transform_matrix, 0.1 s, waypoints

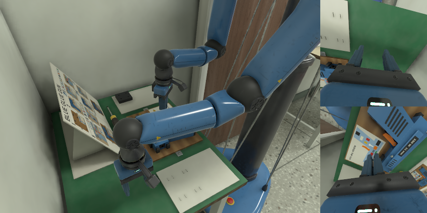R 394 -107 874, 0 -1 -100, 69 72 0, 8. L 608 202 862, 0 0 -100, 99 11 0, 56. Base. Camera 660 542 1432, -28 -73 -62, -93 37 -1
right matrix: -0.723 0.690 0.003 0.394 0.690 0.723 -0.008 -0.107 -0.008 -0.004 -1.000 0.874; gripper: 0.008
left matrix: -0.114 0.994 -0.002 0.608 0.994 0.114 0.002 0.202 0.002 -0.002 -1.000 0.862; gripper: 0.056
base: 0.000 0.000 0.000

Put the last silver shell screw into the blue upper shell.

right matrix: -0.842 0.540 0.002 0.365 0.540 0.842 -0.006 -0.033 -0.005 -0.003 -1.000 0.873; gripper: 0.000
left matrix: -0.116 0.993 -0.004 0.607 0.993 0.116 -0.002 0.202 -0.001 -0.004 -1.000 0.862
base: 0.001 0.000 0.000
